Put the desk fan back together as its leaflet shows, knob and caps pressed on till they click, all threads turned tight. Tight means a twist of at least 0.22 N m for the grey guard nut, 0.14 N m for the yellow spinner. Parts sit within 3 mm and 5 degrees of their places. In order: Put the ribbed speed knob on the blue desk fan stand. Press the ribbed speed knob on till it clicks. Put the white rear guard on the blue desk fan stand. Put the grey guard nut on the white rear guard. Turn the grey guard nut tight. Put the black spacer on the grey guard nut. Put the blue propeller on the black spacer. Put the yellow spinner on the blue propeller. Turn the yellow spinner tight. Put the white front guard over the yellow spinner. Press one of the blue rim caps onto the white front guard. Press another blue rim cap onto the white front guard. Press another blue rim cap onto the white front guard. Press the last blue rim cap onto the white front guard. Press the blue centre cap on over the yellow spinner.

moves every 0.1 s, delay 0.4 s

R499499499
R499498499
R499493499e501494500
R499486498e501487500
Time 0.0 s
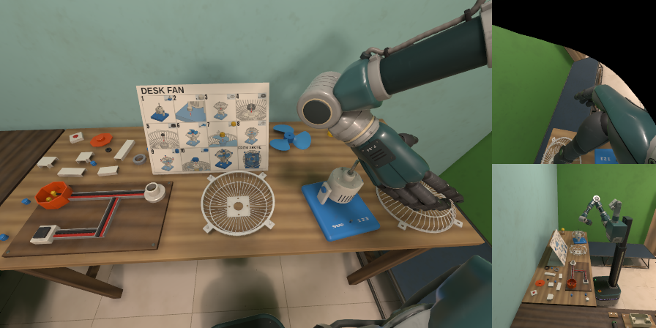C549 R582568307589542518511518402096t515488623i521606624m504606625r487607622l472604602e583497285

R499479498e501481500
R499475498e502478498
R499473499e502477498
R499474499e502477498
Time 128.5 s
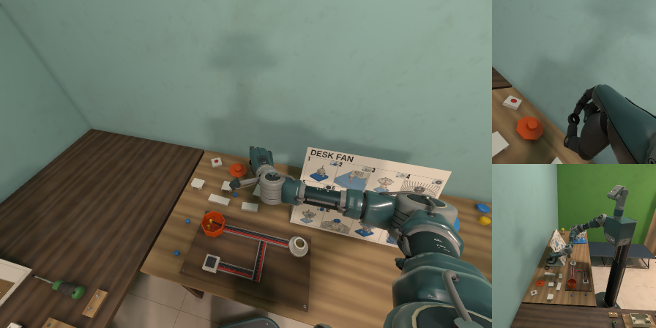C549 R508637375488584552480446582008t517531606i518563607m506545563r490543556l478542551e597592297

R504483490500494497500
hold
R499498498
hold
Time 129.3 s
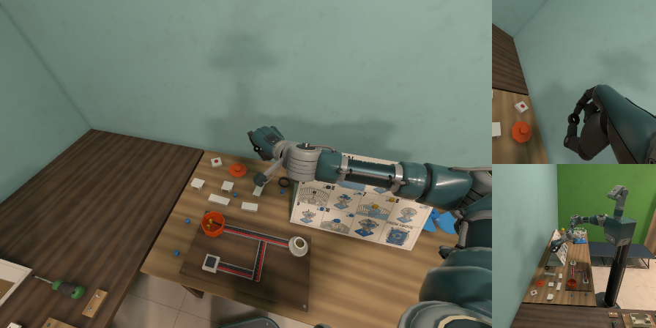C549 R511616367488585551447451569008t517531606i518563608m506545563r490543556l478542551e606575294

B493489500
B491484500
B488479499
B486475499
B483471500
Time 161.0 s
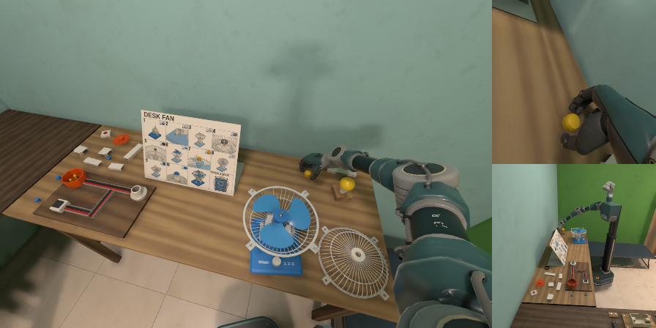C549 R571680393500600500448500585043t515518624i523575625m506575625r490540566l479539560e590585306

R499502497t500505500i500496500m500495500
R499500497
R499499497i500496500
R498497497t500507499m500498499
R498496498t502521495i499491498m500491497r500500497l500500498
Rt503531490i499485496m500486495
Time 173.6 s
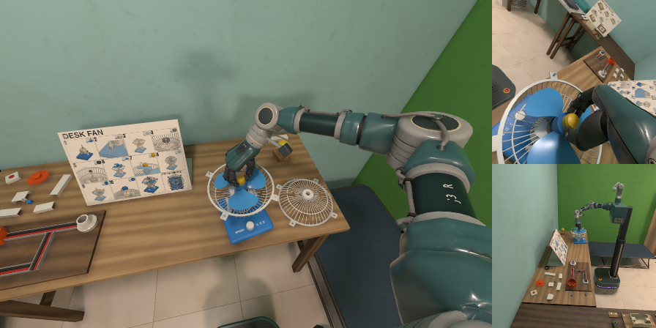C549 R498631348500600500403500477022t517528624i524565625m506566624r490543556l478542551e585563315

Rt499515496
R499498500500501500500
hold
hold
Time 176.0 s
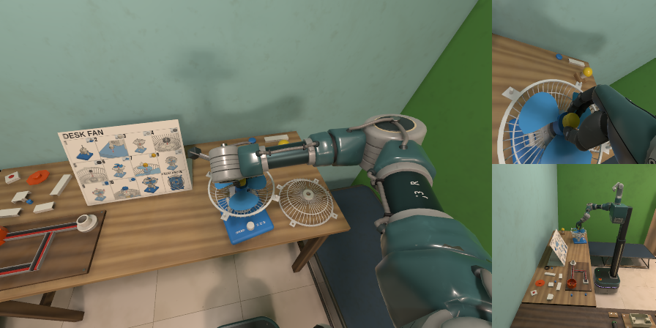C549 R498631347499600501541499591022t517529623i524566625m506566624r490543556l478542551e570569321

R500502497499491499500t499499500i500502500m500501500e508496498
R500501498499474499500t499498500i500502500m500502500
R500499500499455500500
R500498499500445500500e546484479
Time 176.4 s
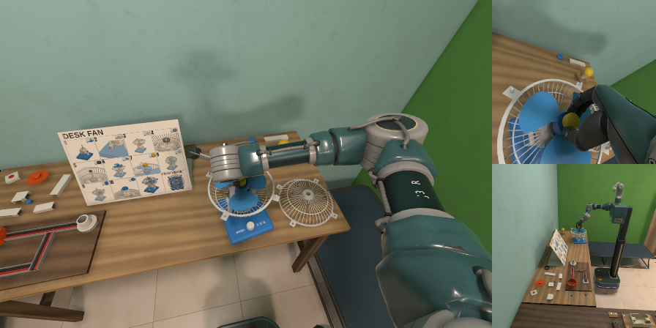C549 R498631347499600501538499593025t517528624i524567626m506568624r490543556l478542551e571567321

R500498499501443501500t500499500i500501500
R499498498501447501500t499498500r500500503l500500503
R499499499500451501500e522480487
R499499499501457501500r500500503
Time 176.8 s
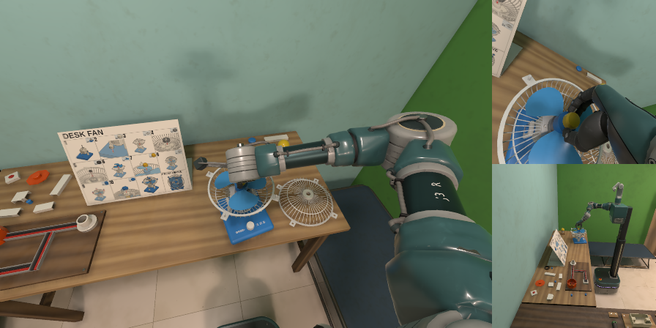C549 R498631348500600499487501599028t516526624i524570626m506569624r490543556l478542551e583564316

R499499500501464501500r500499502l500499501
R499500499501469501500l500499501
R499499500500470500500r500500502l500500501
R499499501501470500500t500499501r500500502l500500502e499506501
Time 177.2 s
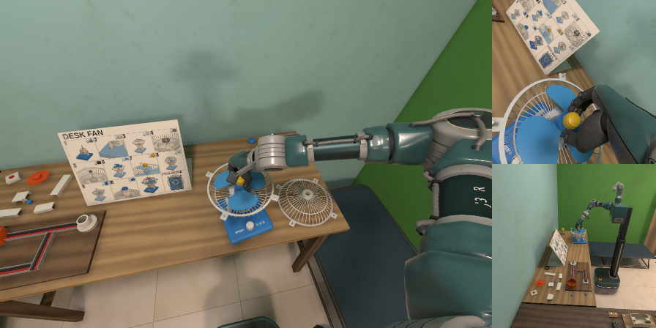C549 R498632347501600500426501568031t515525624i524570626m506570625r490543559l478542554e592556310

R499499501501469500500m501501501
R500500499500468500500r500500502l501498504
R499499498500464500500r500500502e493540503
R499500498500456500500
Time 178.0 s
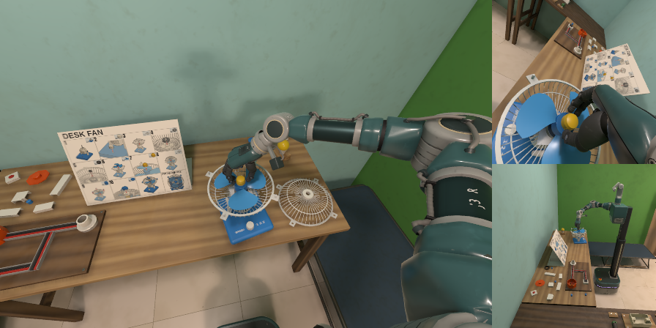C549 R498631347500600500402500479032t515524625i524570626m507571625r490542564l478539559e588566312

R499499498500443499500t500505500i500495500m500496500r500499501
R500499498501443499500i500494500m500494500e450494515
R500499499501449499500t500502499i500498499m500499499
R499499499501468498500t500508498i499498499m499498499r500500499l501500499
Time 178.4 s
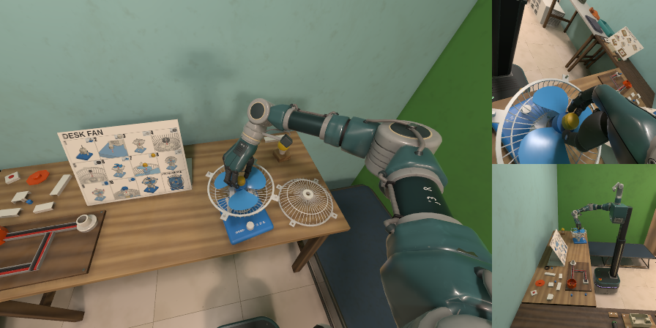C549 R498631347499600500446499416032t515524625i524571626m507571625r490541565l478539559e571570320

R499499499501495498500t500513496i499496498m499497498r500500497l501500497
R500499499501525499500t500517495i499493498m500494498e516501497
R500500499500547499500t501523493i499489497m500492497r500500497l501500497
R500499498500557499500t502522493m500492497r500500497e544504488
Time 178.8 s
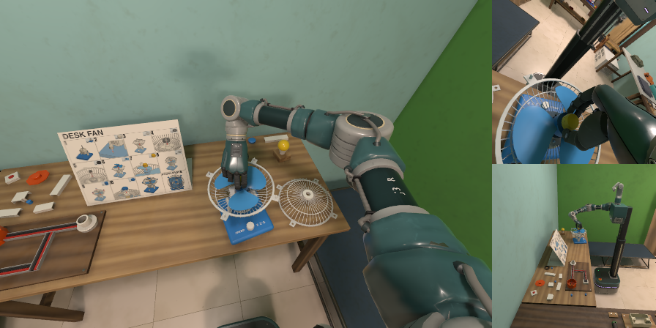C549 R498631347499600499510499400025t516527624i523566625m506567625r490540565l479539559e556569324

R500499498500559499500t503522493i498488497m500491497l500500498
R500499498500559500500t504521493i498490497m500492497r500500497l500500498e550497481
R500499498500559500500t504519494l500500498
R500499498500559500500t504517495i499492498m499494498r500501497l500501498
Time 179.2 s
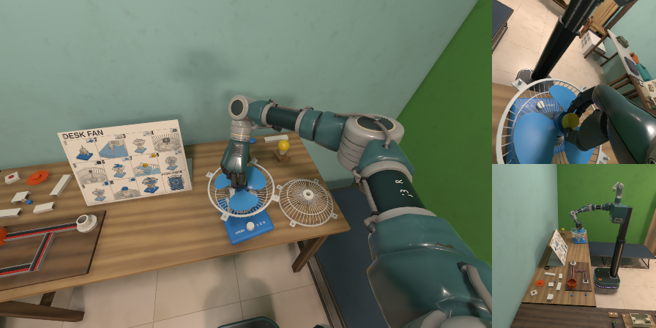C549 R498631347500600500459500409022t514529624i524565625m506565624r490540562l479539555e567570321

R500499498500556501500t504515496e535483481
R499499498501548501500t504514496i499493498m500495498l500501499
R499499498501540500500t504513497m500495499r500501499l500501499
R499499497500536500500t504512497i498493498m500496499
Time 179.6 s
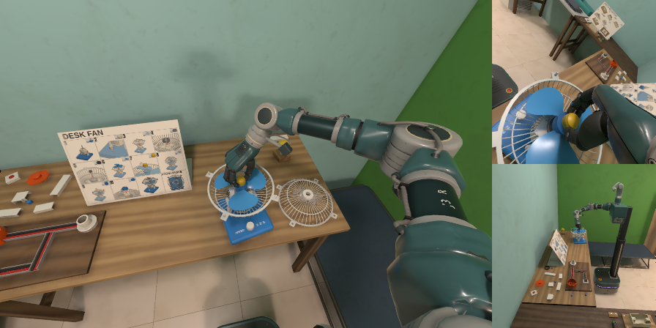C549 R498632347501600499403500477022t514529624i524565625m506565624r490541558l479540553e586569313

R499499497500534501500r499501499l500501499e505484497
R499499497500533501500t503511497i499493498r499501499
R498499496500532500500
R498499496499535499500i499493498r500501499
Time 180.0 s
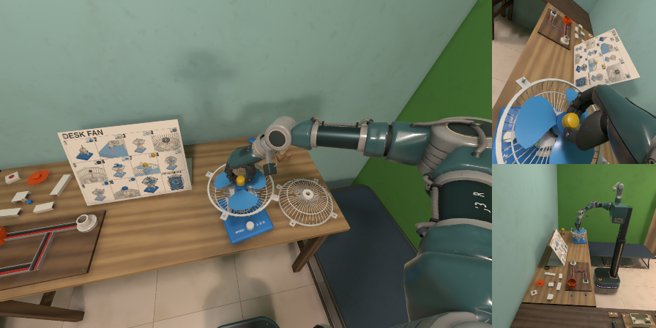C549 R498632348501600500404501527022t515529624i524566625m506565625r490541557l478541552e593561309

R498499497500540499500
R498499497500546500500
R498499498500552500500t504512497i499492498m500495498e474514516
R498499498500556499500
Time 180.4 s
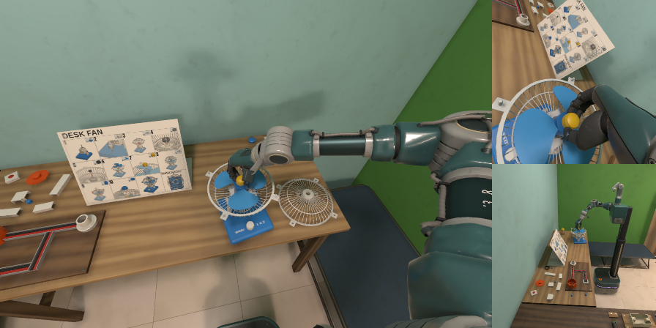C549 R498631347500600499426501568022t515529624i524566625m506566625r490542556l478542551e593560309

R497499499500558499500e452511524
R497499499501556499500
R498499499501538499500
R498499499501517499500
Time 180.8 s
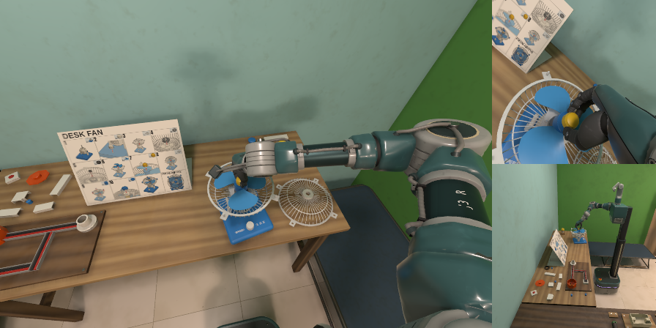C549 R498632347500600499497501600022t517529624i524567625m506565624r490543556l478542551e583567315

hold
hold
hold
hold
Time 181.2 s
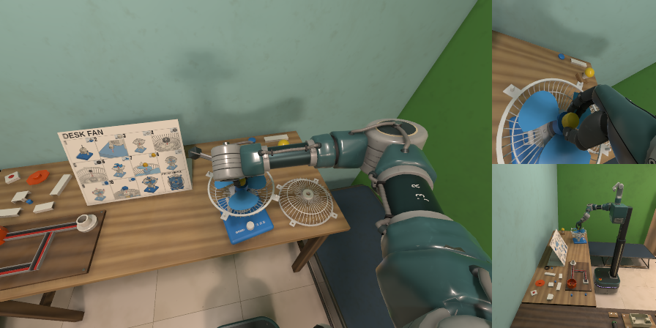C549 R498631347500600500540500592022t516529624i524566625m506565624r490543556l478542551e571571320

R499499499500499500500t501507498i499496499m500498499
R499499499500498500500t500501500i500499500m500499500
R499499499500496500500t500499500i500501500m500501500
R499499499500491500500t500499500i500502500m500502500
R499499499500473500500t500498500i500502500m500503500
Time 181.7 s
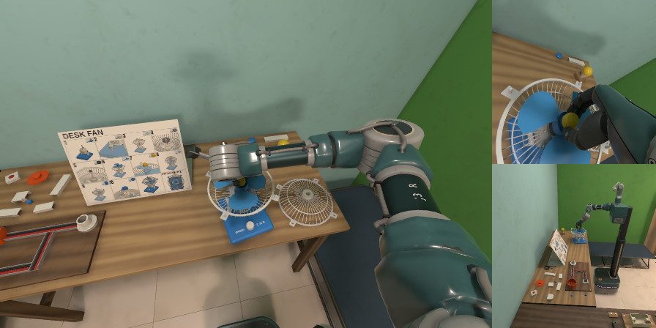C549 R498631348500600500540500592023t516528624i524566625m506565624r490543556l478542551e570571320

R499500498500455500500i500502500e538486485
R500499498501445501500m500502500
R501499498501444501500t500498500m500499500r500500501
R500499498501447501500m501500500r500499502l500499501e533486480
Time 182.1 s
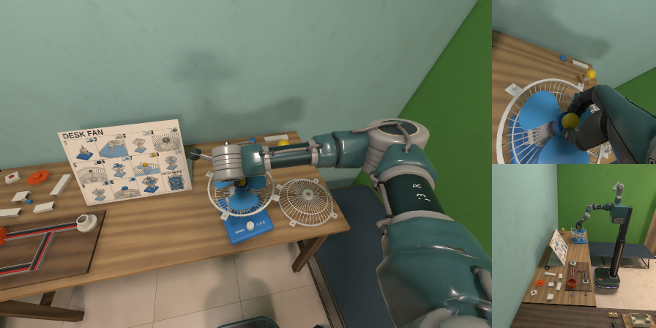C549 R498631348500600499515501599028t516526624i524569625m506568624r490543556l478542551e575570319

R499500498500451501500t499498500m501501501r500498506l501498505e522476487
R498499499500457501500
R499499499501463502500
R500499499501467501500r500500502l500500502
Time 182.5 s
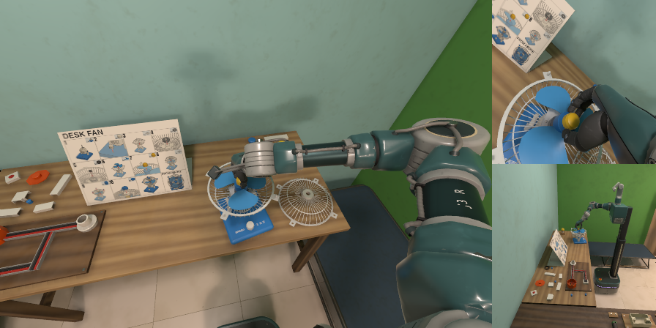C549 R498631348501600500451501587030t516524624i524570625m506569624r490542557l478541551e590564311

R501499500501469501500i500501500r500500502
R499499501501469500500r500500502l500500502
R498500500500468500500r500500502
R498500499500467500500r500500502l500500502e497533501
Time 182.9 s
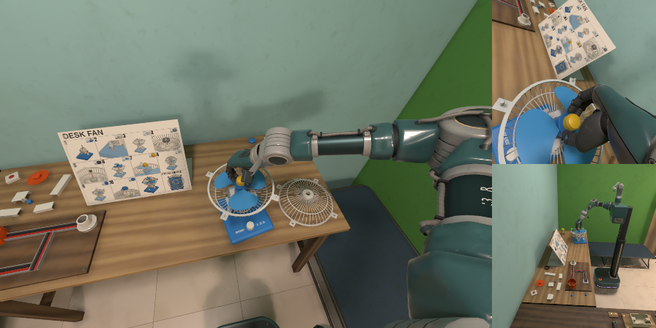C549 R498632347501600500412501548032t515523624i524570625m506570625r490541562l479539556e593556310

R499500498500463500500
R501501498500456500500l501500501
R498499499501449500500
R497500499501444500500
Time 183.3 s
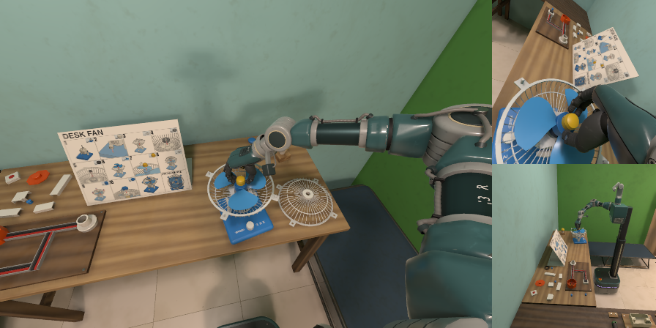C549 R498631348500600500400500500033t515523624i524571625m506570625r490541565l478539559e591561311

R498500499501443500500r500499501
R499499499500442499500e447502521
R499499498500442499500t500504500i500496500m500495500
R499499498501442499500t500505500i500495500e450494514
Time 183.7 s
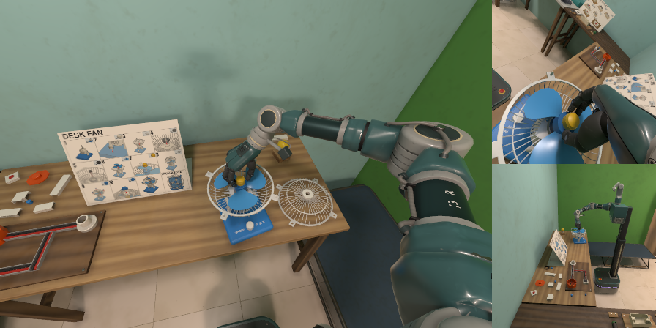C549 R498631347500600500419500442033t515523624i524571625m506570625r490541565l479539559e579569317

R499500499501451499500t500505500i500495500m500496500
R500499499501471498500t500505499i499499500m500499499r500500499
R500500499501498498500t500512497i499496499m500496498r500500497l500500498
R501500499501528499500t500516495i499493497m499495497e520500496
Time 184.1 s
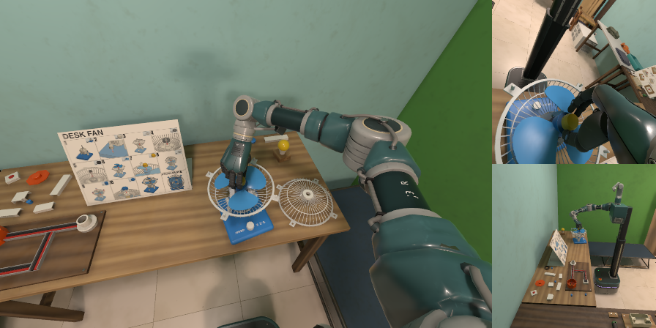C549 R498631347498600499485499401027t516525625i524568625m506567625r490540566l479539559e560570323

R501500499500549499500t500514496r500500497l501500497
R501499499500557499500t502516496i499491498m500493498r500500497
R500499498500558500500t504518495i498490498m500491498r500500497l501500498e550502483
R500499498500559500500t504519494m500490497r500500497l500500498
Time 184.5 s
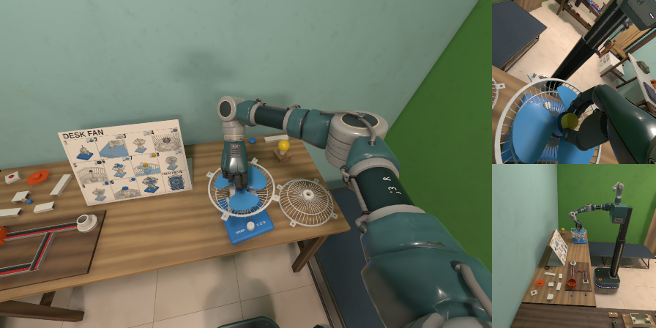C549 R498631347499600500485500401023t514528624i524566625m506565624r490540564l479539557e558569324

R500499498500559500500t504517495i498491498m500492497r500500497l500500498
R500500498500559500500t504514496i499493498m500494498l500500498e544490477
R500499498500555501500t504512497i499494498m500495498r500501498l500501498e535481481
R500499498500546501500t503511498i499495499r500501498l500501498
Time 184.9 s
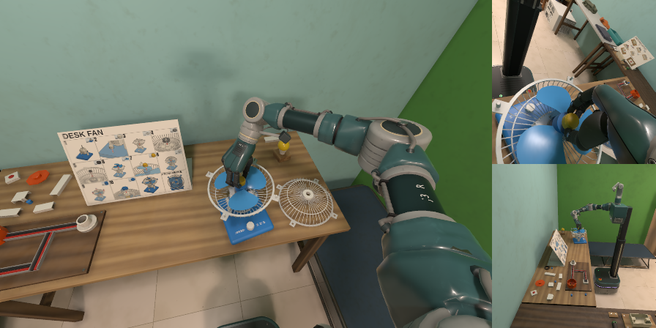C549 R498631347500600500425500434022t514528624i524566625m506564625r490540561l479540555e577570317

R499499497500539501500t503510498
R499499497500535500500t503509498r500501499l500501499
R499499496500533500500t503508498m500496499e503485498
R499499496500532500500t503507498i500495498r499501499l500501499
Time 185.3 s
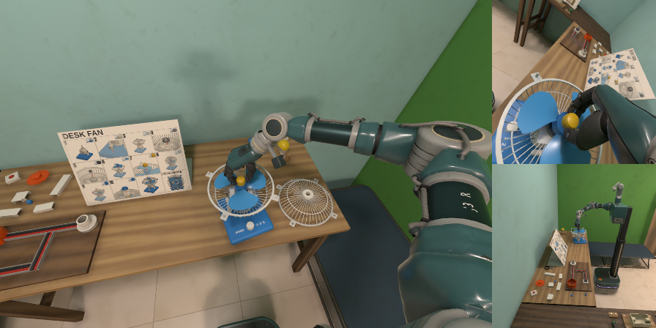C549 R498632348500600499400500503023t515528624i524567625m506565625r490540558l479540552e591564310

R498499496500532500500m500497499r499502499
R498500496500534500500t503506499m500496499
R498499496500540499500t503508498m500495498e491512506
R498499497500546499500t503511497i498493498m500493497e484513511
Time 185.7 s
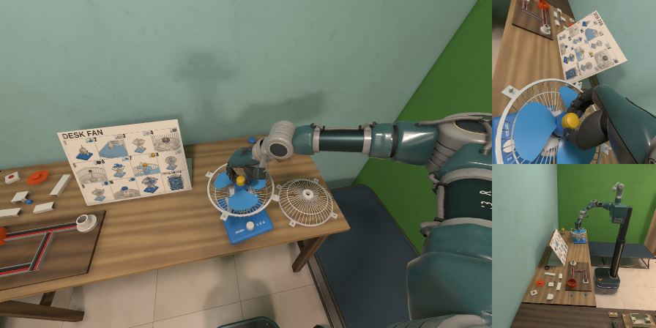C549 R498632348500600499413500549023t515528624i524567626m506565625r490541557l478541551e594559309

R497500497500552499500t503511497i498492498
R497499498500556499500t503512497i498491498e462513522
R497499498500558499500t503513497m499492498
R497499499500556499500
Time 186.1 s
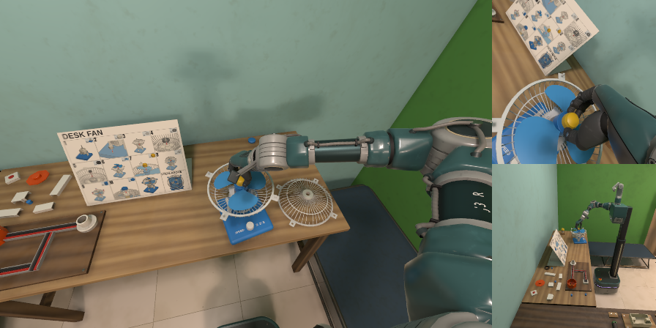C549 R498632348500600499459501591023t515529624i524567625m506565625r490543556l478542551e590563311

R498499498501538499500m500493498
R498499498501517499500t502512497i499493498m500495498
Rt502511497i500494498
Rt501509498i500495499m500496499
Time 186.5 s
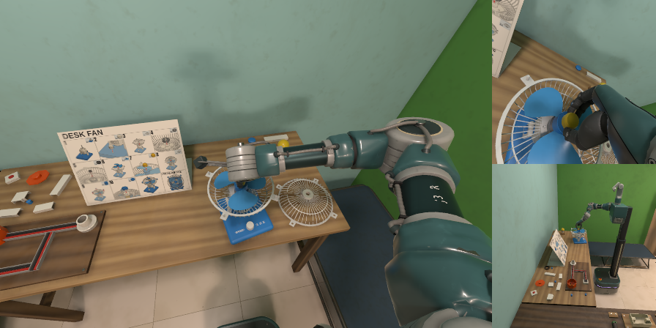C549 R498631348499600499526501596022t516528624i523566625m506564625r490543556l478542551e574570319

Ri499494499
Rt501505499i499497499m500498499
R498499499500498500500t500501500i500499500m500499500
R498499499500496500500t500499500i500501500m500501500e502494500
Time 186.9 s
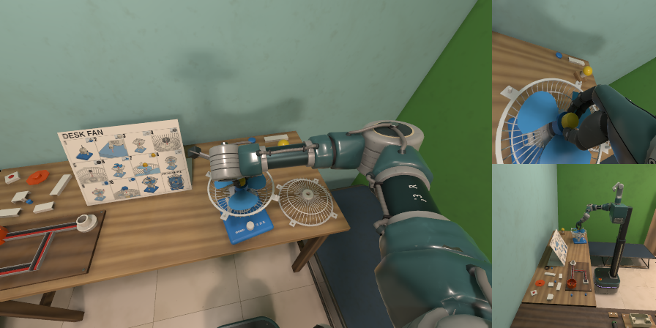C549 R498631347500600500541500591023t516528624i524567625m506565625r490543556l478542551e570572320

R499499499500495500500t500498500i500501500m500501500e505495499
R499500499500485500500t500498500i500502500m500502500e515495495
R499500499500466501500t500497500i500503500m500502500
R500499498501450501500i500502500m500502500e543487481
R501499498501444501500i500500499m500501499
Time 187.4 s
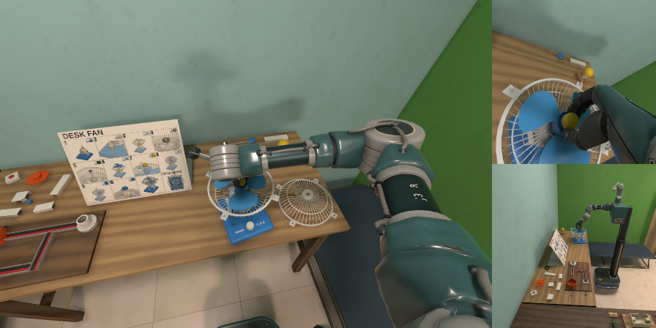C549 R498631348500600500535500594027t515526625i524568625m506567625r490543556l478542551e571570320

R500499498501445501500i500499500r500500501l500500501e538484479
R499499498501449501500t500499500m500501500r500499502l500498502e527480484
R499499499501453501500
R499499500501459501500r500500502l500500501
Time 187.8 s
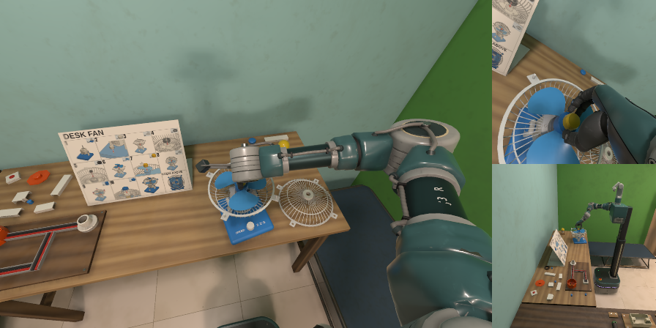C549 R498632348500600499469501595031t515524625i524570625m505569625r490543556l478542551e585567314

R499499500500465501500r500500501l501500501
R499499500500468501500r500499503l501500502
R500499500501469501500i500501500m501500500r500499505l500500503
R500499500501469500500l500500503
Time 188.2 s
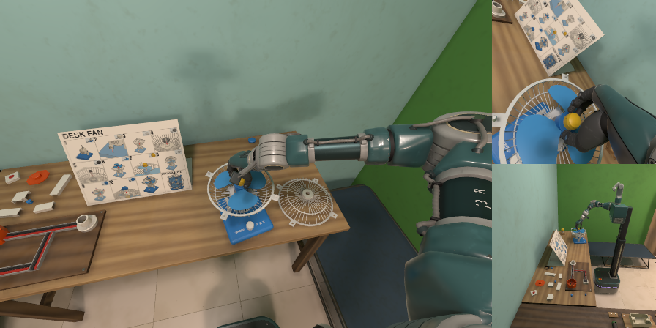C549 R498632347501600500423501563032t515523625i524570625m505570625r490542558l478540553e593559310

R499499500501468500500r500499504l500500503e496525502
R498500499500466500500r500500502e493534503
R500501498500460500500r500500502l500500502
R499500499500453500500m500501500
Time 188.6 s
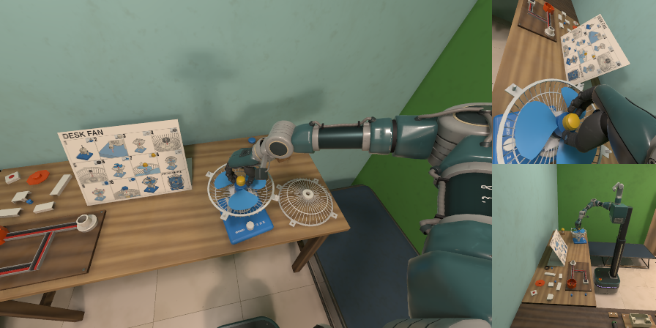C549 R498632348501600500403501524032t515523625i524570625m506570625r490541563l478540556e592557310

R498500499501447500500
R497500499501443500500l501499501
R498499498501442500500e450504522
R499499498500442499500t500502500i500499500m500499500
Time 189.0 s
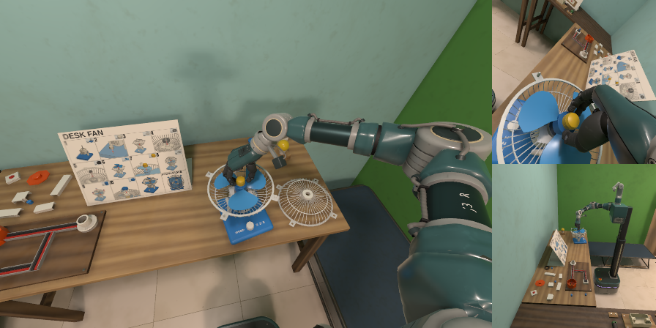C549 R498632348500600500405500469033t515523625i524570625m506570625r490540566l478540558e586568313

R500499499501443499500t500506500i500495500m500495500e448496517
R500500499501443499500i500495500
R500499499501458498500t500501500i500498500m500498500
Rt500507498i499498499m500499499r500500499l500500499
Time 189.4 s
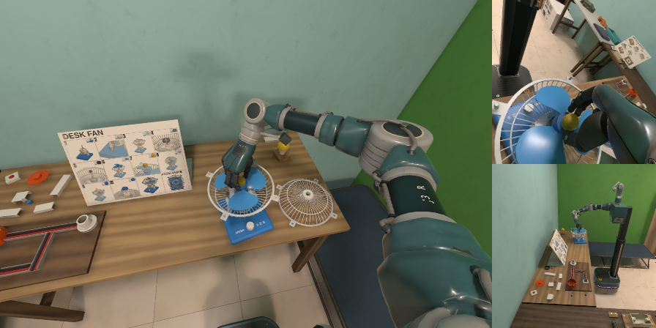C549 R498632347499600499464499407031t515524625i524570625m506570625r490540566l479539559e568570321

R500500499501511498500t500514496i499495498m500496498r500500497l500500497e505498499
R501500499501538499500t500516495i499493498m500495498l501500497
R501500499500554500500t501518495i499492498m499494498r500500497e542503490
R500499498500558500500t503518495i499491498r500500497l501501498
